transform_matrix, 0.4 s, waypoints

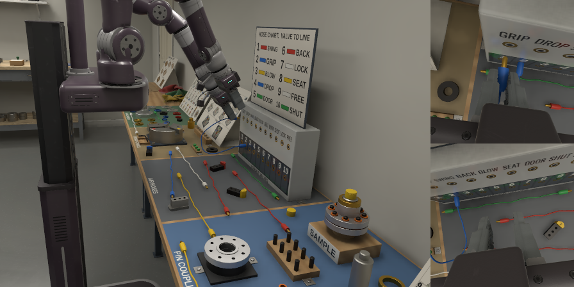R 475 -67 287, 53 0 -85, 1 -100 0, 29. L 527 124 195, 56 0 -83, 0 -100 0, 13. Base. Camera -10 -1231 550, 31 90 -31, 95 -31 4
right matrix: 0.845 0.009 0.534 0.475 0.010 -1.000 0.001 -0.067 0.534 0.004 -0.845 0.287; gripper: 0.029
left matrix: 0.827 -0.003 0.563 0.527 -0.003 -1.000 -0.001 0.124 0.563 0.000 -0.827 0.195; gripper: 0.013
base: 0.000 0.000 0.000

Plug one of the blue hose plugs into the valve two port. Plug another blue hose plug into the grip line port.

left matrix: 0.820 -0.003 0.572 0.534 -0.004 -1.000 0.000 0.121 0.572 -0.002 -0.820 0.195; gripper: 0.000
